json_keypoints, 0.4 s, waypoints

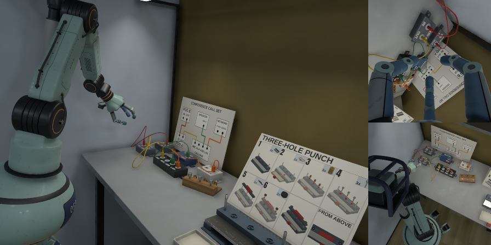R 233 490 212, 62 32 -72, 62 37 70, 47, tips 0 -31 146, 27 16 147, -27 16 146. Base. Camera 242 -911 539, 19 95 -23, 98 -18 7
{"arm": {"points": [158.4, 452.0, 298.0, 212.4, 477.9, 188.8, 253.5, 502.3, 235.3], "thumb": [0.0, -31.4, 146.4], "index": [27.1, 15.6, 146.8], "middle": [-27.1, 15.6, 146.4]}, "base": [0.0, 0.0, 0.000]}

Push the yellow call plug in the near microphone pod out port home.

{"done": true}
